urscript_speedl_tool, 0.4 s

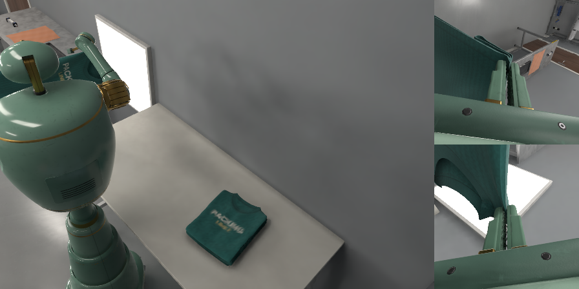R -636 924 1697, -24 60 77, -61 -70 35, 4. L -1152 929 1336, -43 67 60, -38 -74 55, 5. Base. Camera 1496, 4 68 73, 100 -5 0

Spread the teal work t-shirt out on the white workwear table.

speedl(in_tool([0.056, 0.042, 0.018, -0.10, -0.05, 0.05]), a=5) # right
rq_move(241) # right
speedl(in_tool([0.060, 0.037, 0.038, -0.12, -0.01, 0.02]), a=5) # left
rq_move(240) # left
set_base([0.000, 0.000, 0.000])
